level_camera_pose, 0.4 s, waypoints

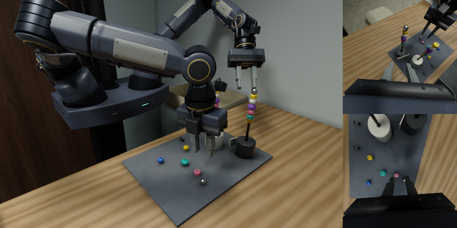R 77 318 438, 10 99 5, 79 -5 -61, 30. L 241 215 647, -6 77 -64, -100 0 9, 34. Base. Camera 1189, -1 44 90, 100 2 0
R519579360510599505579495439030 L560554412494577436400500509034 B500500500

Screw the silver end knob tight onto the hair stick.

R519589351500600500591500458030
